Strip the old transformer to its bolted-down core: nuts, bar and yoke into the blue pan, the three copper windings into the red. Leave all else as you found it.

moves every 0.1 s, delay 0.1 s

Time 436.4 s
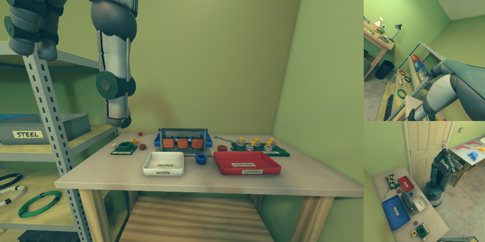C515 R475498278454588514420452536096t515488623i521606624m504606625e558547250

hold
Rm500498500
Ri498500500m500481499
Ri496500500m500456485
Ri495500500m501445462
Rm502459456
Ri498500500
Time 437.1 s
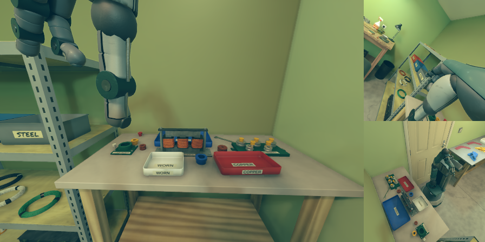C515 R475498278454588514420452536073t515488623i516605624m505548591e558547250

Rm501496487
Rm501499493
Rt500501500i499499500m500500495
R500500502499501499500t500511501i499489501
R499501504499501496500t500514501
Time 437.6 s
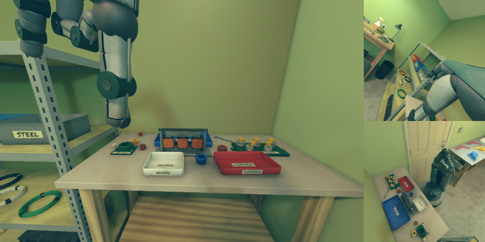C515 R475498278455588514420453537067t515491624i515601625m506544575e557546250

R498505515499505495500t500514499i500486496
R497510530499510497500t500511493i500487489
R498514541499514498500t500513485i501486483
R498516548500515498500t500511485i501489487
R499517552500515498500t501511489i502490493
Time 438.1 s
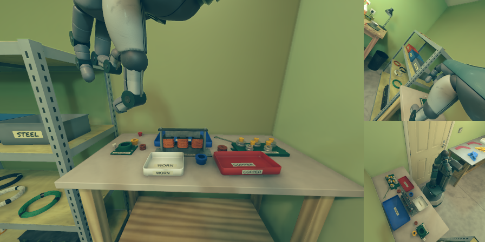C515 R474503294463591520425459552032t516514612i516578609m506544574e553546249

R500517553500515497500t501510495i501490499
R502518553499514497500t501508498
R503519554499513497500t501509499i500495500
R504519554499512497500t500502500i500499499
R505519554498511496500t500500499i501495498m500500498
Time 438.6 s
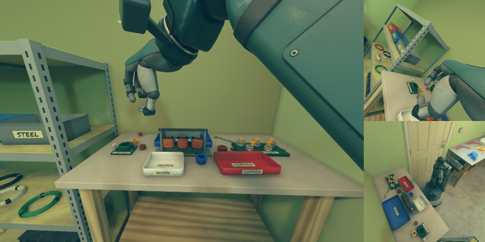C515 R474513322473593525438464570014t517526607i517568608m506544574e547545252

R506520553498511497500t501500500i500497500m501500500
R508520553498510497500t500502500m500500501
R509520552499509497500t500503500m500500501
R509521552499509498500t500505498i501494498m500500499
R511521551498509498500t500501500i500499500m500501500
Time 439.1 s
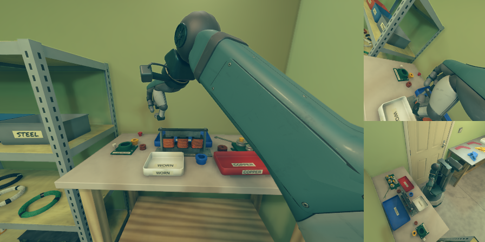C515 R478524349483595525450470581010t517528606i518564608m506543574e539545261

R512521551498508498500t500501500i500501500m500500501
R512522551499508498500m500500501
R513522550499507498500
R513521547499506498500
R512518543499506499500
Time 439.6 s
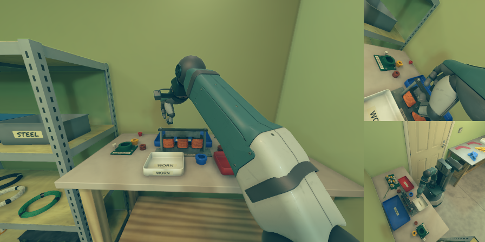C515 R484535375489597523460475588010t517529606i518565608m506544574e533548276

R510514534499505499500
R507511525
R505506514500501499500
R503502505500501500500
R501500501
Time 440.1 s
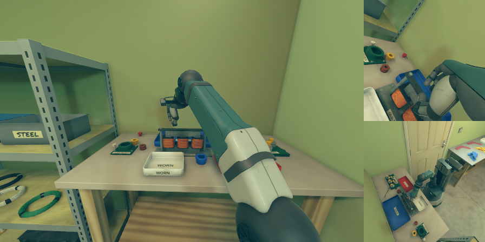C515 R487540386491597522464477590010t517529606i518565608m506544574e531550284

hold
hold
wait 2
Re502494496
Re503490493
Re503488491
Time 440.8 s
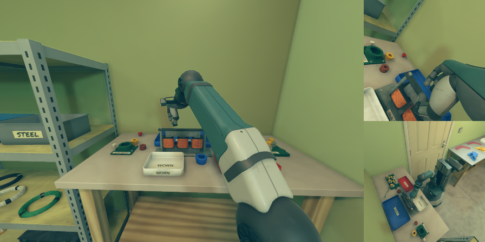C515 R487541386491597522464476590010t517529606i518565608m506544574e532549283

Re503487491
Re504485491
Re504483490
R500501500e504482490
Re504481489
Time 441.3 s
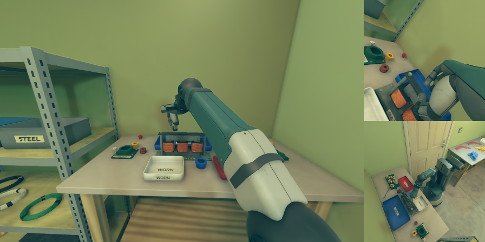C515 R487547386491597522464476590010t517529606i518565608m506544574e534547278

Re504479490
Re504478490
Re504477491
Re504477491
Re503477492
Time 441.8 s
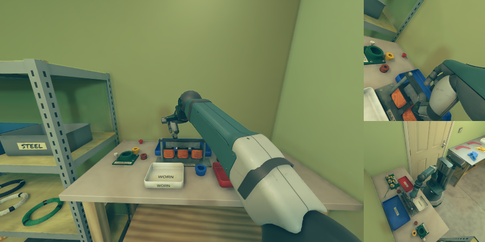C515 R487558386491597522464476590010t517529606i518565608m506544574e536546273

Re503478493
Re503478494
Re502478494
Re502478495
Re502478496
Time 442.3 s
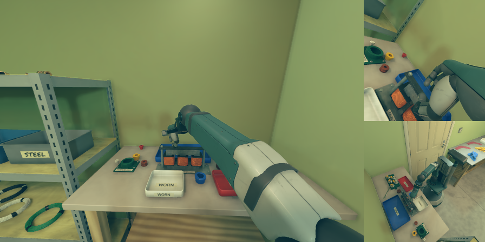C515 R487569386491597522464476590010t517529606i518565608m506544574e537545269

Re502478496
Re501478497
Re501478497
Re501478498
Re501478498
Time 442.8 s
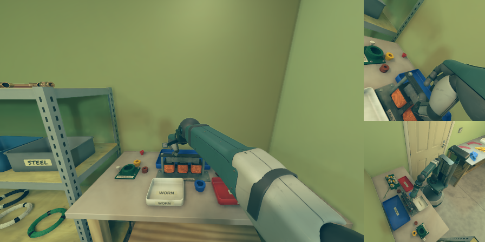C515 R487580386491597522464476590010t517529606i518565608m506544574e538545268

Re500478499
Re500478499
Re500479500
Re500483500
Re500486501
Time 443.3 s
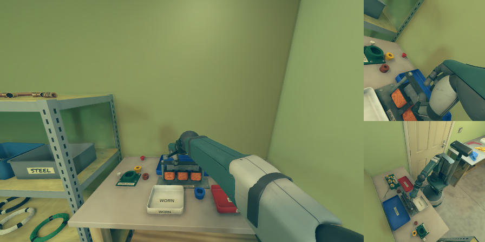C515 R487592386491597522464476590010t517529606i518565608m506544574e538545267

R500499500e500489501
Re500490501
hold
Re500494501
hold
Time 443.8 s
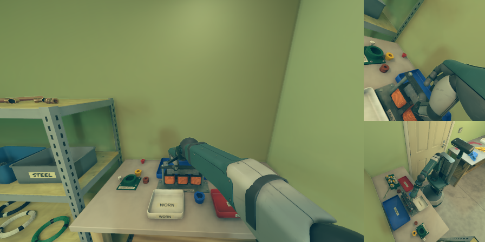C515 R487597386491597522464476590010t517529606i518565608m506544574e538545268

hold
hold
hold
R495499506498499499500
R488500514496499498500
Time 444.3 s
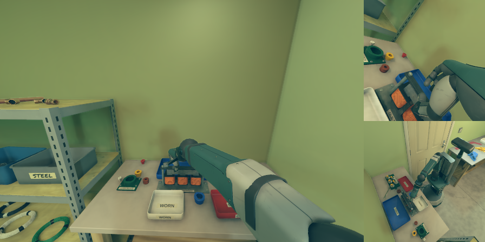C515 R486597387492597521464477590010t517529606i518565608m506544574e537546269

R480502523493498497500
R474503527491497496500
R474509527491497496500
R478516523492498497500
R487517514
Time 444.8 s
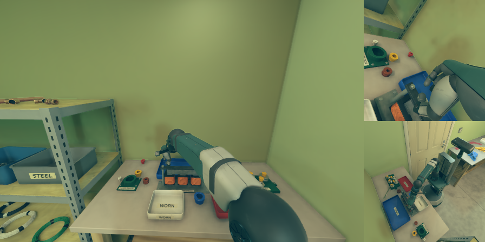C515 R475601399498600506459494591010t517529606i518565608m506544574e527553290

R494516505499500500500
R499509500500500500500
R500503500
R500500500
hold
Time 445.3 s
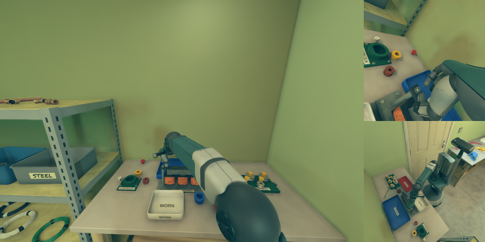C515 R473606400498600504459495591010t517529606i518565608m506544574e526555292

hold
hold
R503506500
R505511499500501500500
R506509496
R504503494
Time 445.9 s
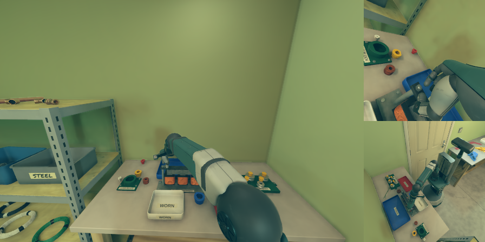C515 R474609400498600505460495591010t517529606i518565608m506544574e527554291

R499500493500499500500
R493500495500498500500
R493500496
hold
Ri501496499
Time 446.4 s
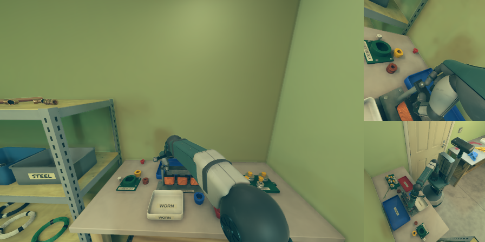C515 R474609398498600505459495591012t517529606i517569609m506544574e527553290

R498500498i501494498
Ri501493498
R496501496
R490501493500498500500i501492497
R485501496500497499500
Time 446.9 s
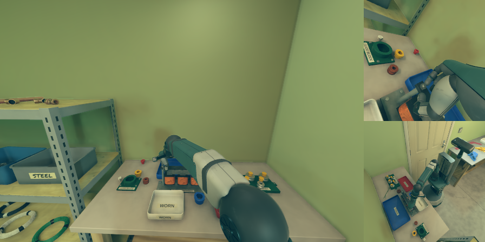C516 R472609397497600505458494591012t517529606i517569609m506544574e526553289

R485502509i502490496
R491500518500500500500i500497499
R502501516500502500500i499502501
R510499508500502500500i499504502
R515499506500503500500t499500500
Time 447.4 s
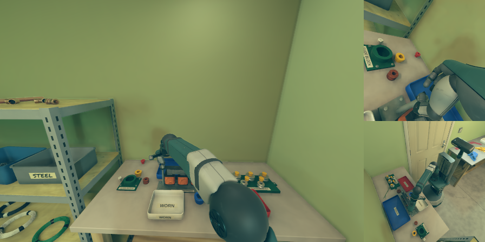C515 R469609402498600504457495590009t520529606i518563607m506543574e524557295

R517500502t496500500
R518501490t495501500
R510501483t494502499
R497499484500499500500t498501500
R488500490500497500500t499500500
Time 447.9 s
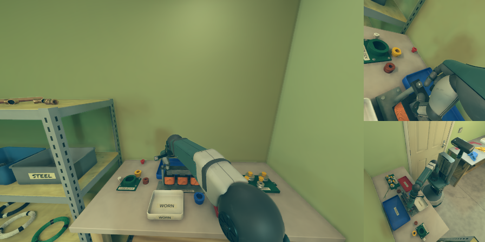C515 R475609398498600505459495591011t517529606i517566608m506543574e527553290

R483501492500496500500
R481500496t501500500i501495498
R484501510i501493498
R491500519i500497499
R502501516500501500500i500499500
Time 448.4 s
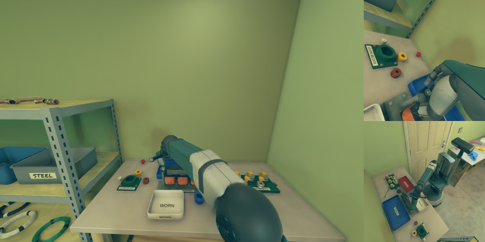C515 R467609399498600504456495590010t517529607i518564608m506543574e523556294

R512500509500502500500i500501500
R516499506500503500500
R517500501t495500499
R518500490500502500500t494500499
R511501483500500500500t493502499
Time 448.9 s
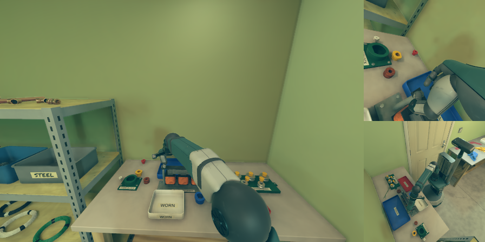C515 R474609402498600505460495591011t520528607i518565608m506543574e526555293

R497500484500498500500
R488500490500497500500t499500500
R483501492500497500500
R480500496500497500500i501495498
R484501509i501493498
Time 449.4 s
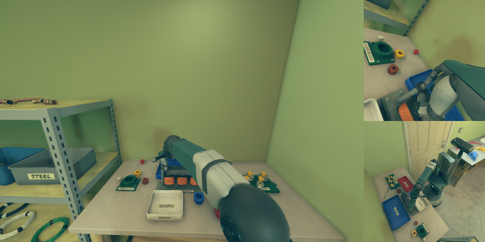C515 R471608396498600505457495590013t517529606i517569609m506543574e526554290

R491500519i500497499
R502501516500501500500
R512500509500502500500i500501500
R516499506500503500500
R517500501500503500500
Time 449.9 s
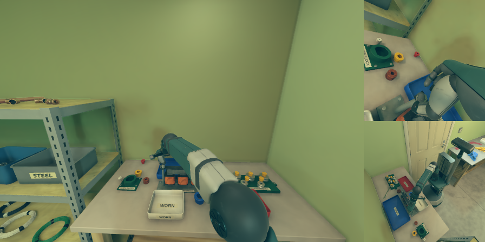C515 R470608403498600505458495591011t523528606i518565607m506543574e525556296

R518500490t495502500
R509501482500500500500t495502499
R494499482500498500500
R487500490500497500500t499500500
R488501494
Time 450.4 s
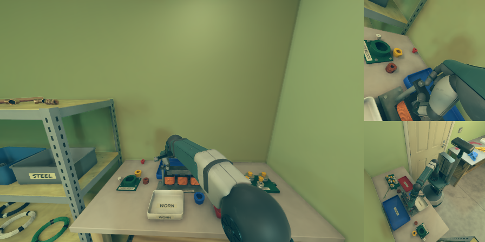C516 R473608397497600505459494591013t517529606i517570609m506543574e526553289

R492501495i501493498
hold
R500501498i501491498
R501501498i501491498
Ri502490497
